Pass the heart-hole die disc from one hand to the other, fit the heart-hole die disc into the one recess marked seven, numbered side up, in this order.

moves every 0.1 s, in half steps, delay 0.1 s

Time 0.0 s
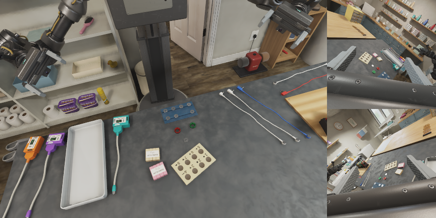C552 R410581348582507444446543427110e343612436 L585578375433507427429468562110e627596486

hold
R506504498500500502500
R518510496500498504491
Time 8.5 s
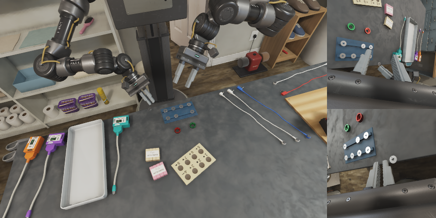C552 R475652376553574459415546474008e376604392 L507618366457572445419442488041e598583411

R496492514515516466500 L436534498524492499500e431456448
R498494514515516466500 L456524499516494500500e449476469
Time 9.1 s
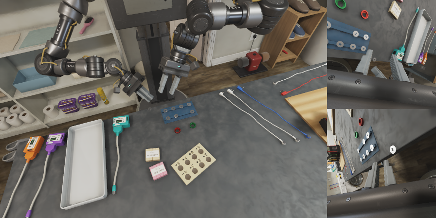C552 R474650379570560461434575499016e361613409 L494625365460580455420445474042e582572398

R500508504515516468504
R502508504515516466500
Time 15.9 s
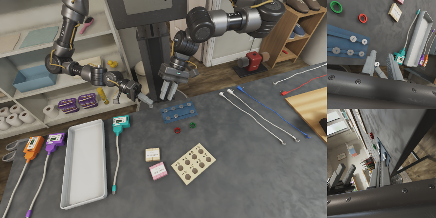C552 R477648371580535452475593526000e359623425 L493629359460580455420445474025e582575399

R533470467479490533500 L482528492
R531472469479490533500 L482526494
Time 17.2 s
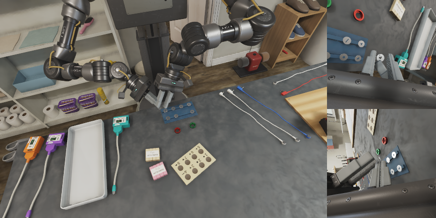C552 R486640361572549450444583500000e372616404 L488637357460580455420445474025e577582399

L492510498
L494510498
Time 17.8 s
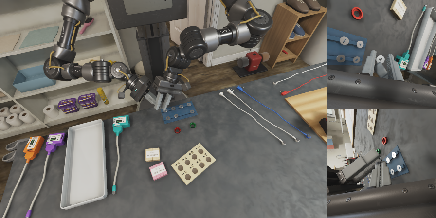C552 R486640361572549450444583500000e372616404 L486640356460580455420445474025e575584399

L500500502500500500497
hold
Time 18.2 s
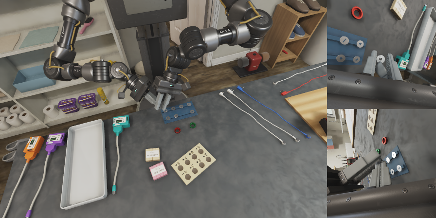C552 R486640361572549450444583500000e372616404 L486640356460580455420445474022e575584399

hold
L500500500500500500497
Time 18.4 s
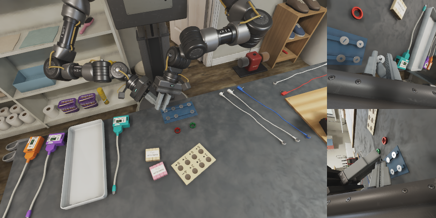C552 R486640361572549450444583500000e372616404 L486640356460580455420445474019e575584399

hold
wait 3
R500500500500500500514
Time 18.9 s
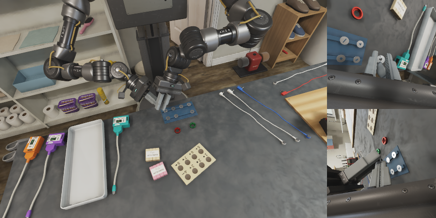C552 R486640361572549450444583500000e372616404 L486640356460580455420445474018e575584399

hold
hold
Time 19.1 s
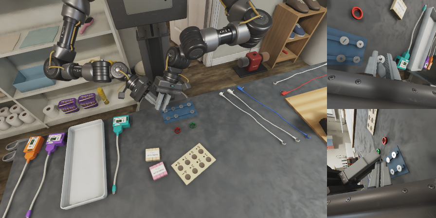C552 R486640361572549450444583500008e372616404 L486640356460580455420445474018e575584399

hold
R500498508 L500500494
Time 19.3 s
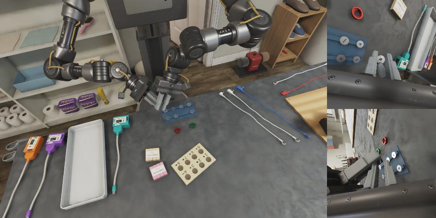C552 R486640361572549450444583500014e372616404 L486640356460580455420445474018e575584399

R498496518 L502502482
R491494528 L509502468500504496500
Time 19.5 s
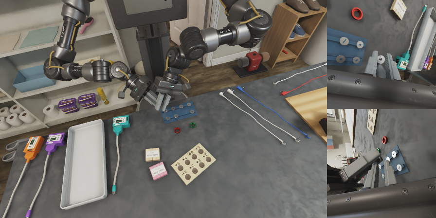C552 R486640362572549450444583500014e372616404 L486640355460580455420445474018e575584399

R483490532500500500503 L515504454498508492500
R467480535500500500514 L521504443494514486500
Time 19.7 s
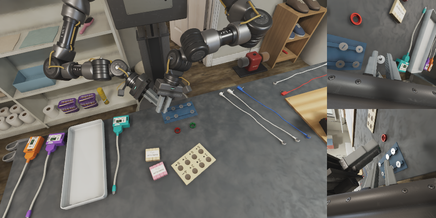C552 R485639365572549450444583500014e371616406 L487640352461581456419447475018e575584398

R443468533 L530504435492522480500
R427458532500500500512 L534502427491526476500
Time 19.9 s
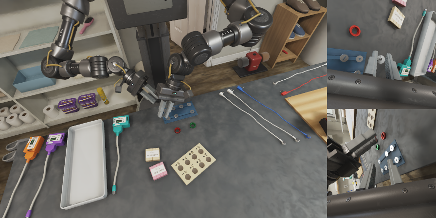C552 R481637369571549450444583500028e368616407 L490641345463582456415451481018e574582397

R419454530 L534500425491528476500
R425456528500500500507 L534502425491528476500
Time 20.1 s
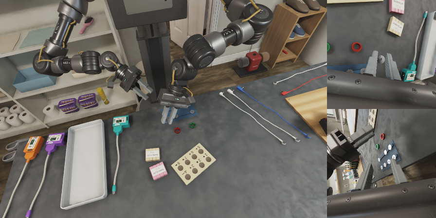C552 R473633372571549450444583501040e360611409 L493641338466584457410458491018e573579396

R437462522 L536502425491528474500
R454472517500500500503 L534504427489528474500
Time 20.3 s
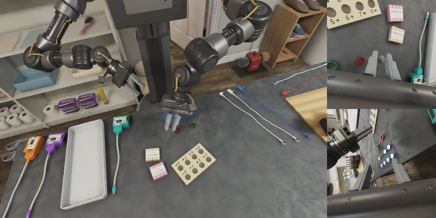C552 R466628375571549450444583501047e352605411 L497641330469585458406466501018e570575394

R470482509 L534504427489526474500
R484490506 L536504423491526476500
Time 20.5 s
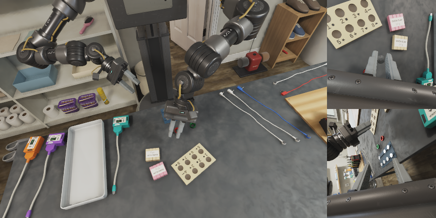C552 R461626376571549450444583501050e347601413 L501642323472587458404475512018e566572392

L538506419491528474500
L536512423491526476500
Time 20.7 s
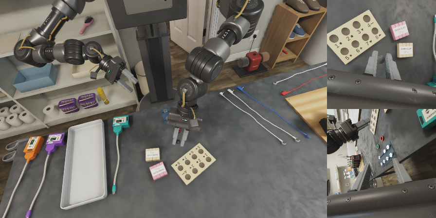C552 R460625376571549450444583501050e345599414 L504642315476588458404484522018e561569391

L528518437491524476500
L521526457492520482500
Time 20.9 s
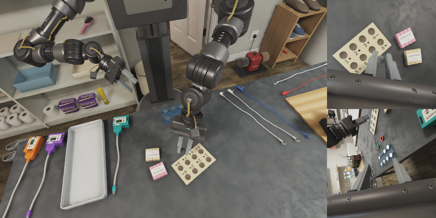C552 R460625376571549450444583501050e345599414 L508644307480588458405493531018e554567389

L511532478494510490500
L504534492
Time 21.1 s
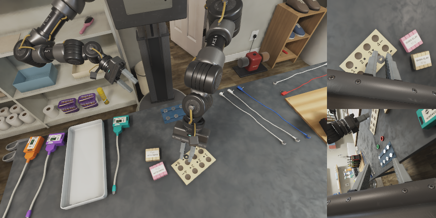C552 R460625376571549450444583501050e345599414 L510647304482589457407499537018e546568388

L500528498
L500518500
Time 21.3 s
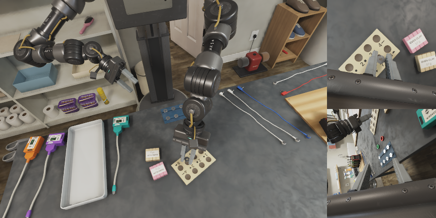C552 R460625376571549450444583501050e345599414 L510650303482588457407500537018e544570389

L500510502500500500500
hold
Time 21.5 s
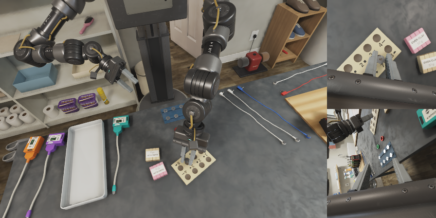C552 R460625376571549450444583501050e345599414 L510652303483588456407500537018e542572389

hold
hold
L502506500
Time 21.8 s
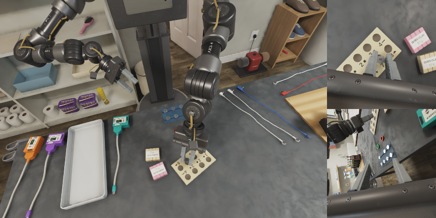C552 R460625376571549450444583501050e345599414 L510652303482588457407500538018e543572389

L502510498
L502514500
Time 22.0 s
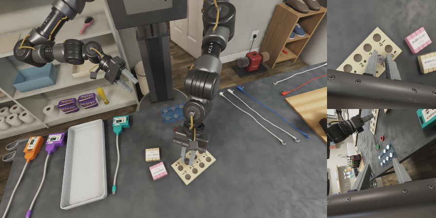C552 R460625376571549450444583501050e345599414 L510653303483588457407500537018e542572389

L500512500
L500510500
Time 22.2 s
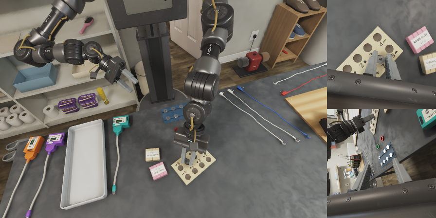C552 R460625376571549450444583501050e345599414 L510654303482588457407500537018e541573389

L500508500
hold
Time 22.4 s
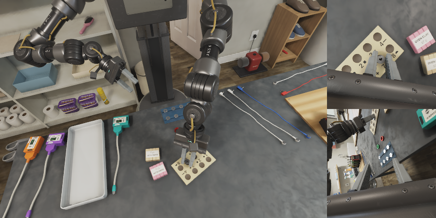C552 R460625376571549450444583501050e345599414 L510655303482588457407500538018e541574389

hold
hold
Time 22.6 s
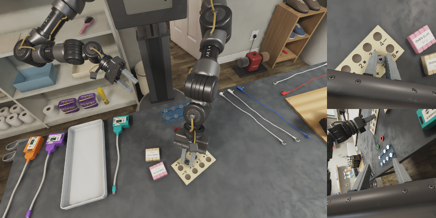C552 R460625376571549450444583501050e345599414 L510655303482588457407500537018e540574389

hold
L502500500500500500508
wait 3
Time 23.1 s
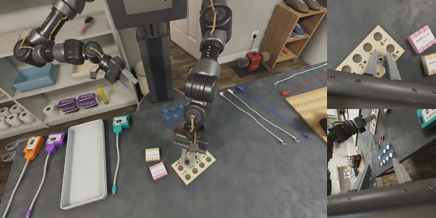C552 R460625376571549450444583501050e345599414 L511655303482588457407500537022e540574389

L500498500
L500486500
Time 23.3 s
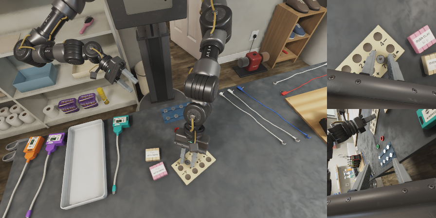C552 R460625376571549450444583501050e345599414 L511655303482588457407500538026e540574389

L500470502500500500504
L504452512
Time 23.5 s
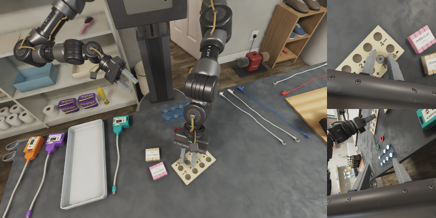C552 R460625376571549450444583501050e345599414 L511654303482588457407500538026e541574389

L503438524500500500507
L507432534
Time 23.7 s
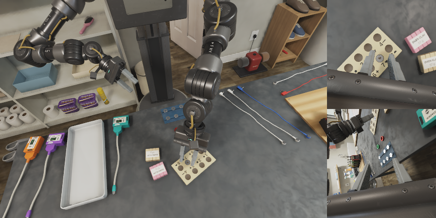C552 R460625376571549450444583501050e345599414 L511650304483588457407500537030e545571389

L507438538500500500503
L507454532
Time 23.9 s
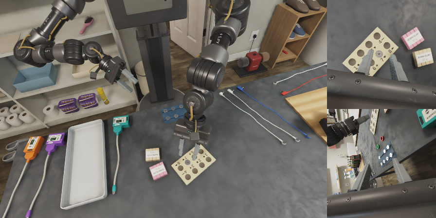C552 R460625376571549450444583501050e345599414 L511643307483588456407500537037e553566389

L504472520
L502488508
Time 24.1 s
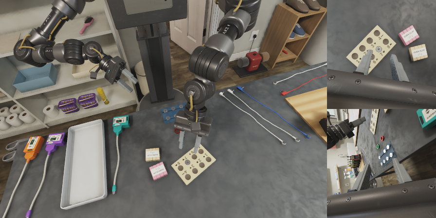C552 R460625376571549450444583500050e345599414 L512638311483588456407501537040e559563389

L500496504
hold
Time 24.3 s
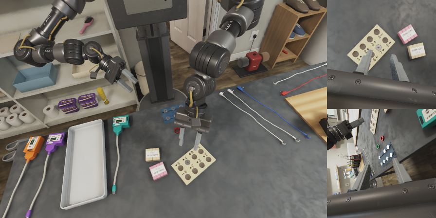C552 R460625376571549450444583501050e345599414 L512636311483588456407501537040e560562390

hold
hold
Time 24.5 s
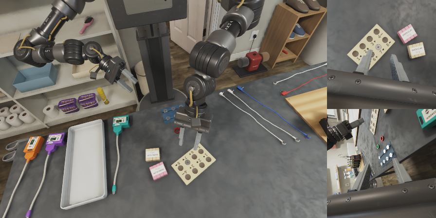C552 R460625376571549450444583501050e345599414 L512636312483588456407500537040e560562390

hold
hold
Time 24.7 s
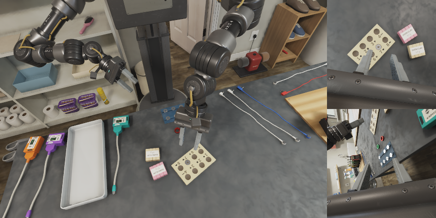C552 R460625376571549450444583501050e345599414 L512636312483588456407500537040e560562390

hold
L500500500
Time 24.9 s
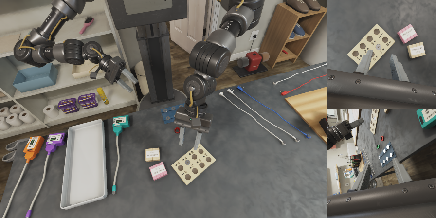C552 R460625376571549450444583501050e345599414 L512636312483588456407500537040e560562390

hold
hold
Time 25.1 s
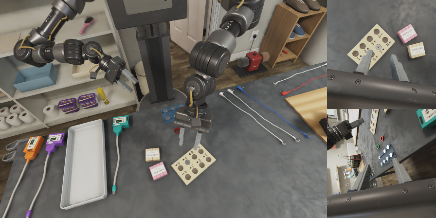C552 R460625376571549450444583501050e345599414 L512636312483588456407500537040e560562390

done
